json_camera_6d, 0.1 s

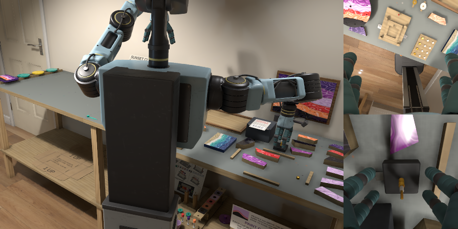R 512 126 1366, -4 93 37, -56 29 -78, 64, tips 19 -41 131, 19 40 131, -19 40 131, -19 -40 131. L -60 -350 1380, -4 93 37, 97 12 -19, 112, tips 19 66 131, 19 -66 131, -19 -66 131, -19 66 131. Base. Camera 649, 4 -93 -38
{"right": {"position": [0.512, 0.126, 1.366], "rotation": [0.830, 0.240, -0.504, -0.557, 0.289, -0.779], "gripper": 0.064, "thumb": [0.019, -0.041, 0.131], "index": [0.019, 0.040, 0.131], "middle": [-0.019, 0.040, 0.131], "ring": [-0.019, -0.040, 0.131]}, "left": {"position": [-0.060, -0.350, 1.380], "rotation": [0.224, -0.357, 0.907, 0.974, 0.120, -0.194], "gripper": 0.112, "thumb": [0.019, 0.066, 0.131], "index": [0.019, -0.066, 0.131], "middle": [-0.019, -0.066, 0.131], "ring": [-0.019, 0.066, 0.131]}, "base": [0.000, 0.000, 0.000]}

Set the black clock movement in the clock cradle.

{"right": {"position": [0.511, 0.138, 1.371], "rotation": [0.830, 0.240, -0.504, -0.556, 0.292, -0.778], "gripper": 0.065, "thumb": [0.019, -0.041, 0.131], "index": [0.019, 0.040, 0.131], "middle": [-0.019, 0.040, 0.131], "ring": [-0.019, -0.040, 0.131]}, "left": {"position": [-0.060, -0.350, 1.380], "rotation": [0.224, -0.357, 0.907, 0.974, 0.119, -0.194], "gripper": 0.112, "thumb": [0.019, 0.066, 0.131], "index": [0.019, -0.066, 0.131], "middle": [-0.019, -0.066, 0.131], "ring": [-0.019, 0.066, 0.131]}, "base": [0.000, 0.000, 0.000]}
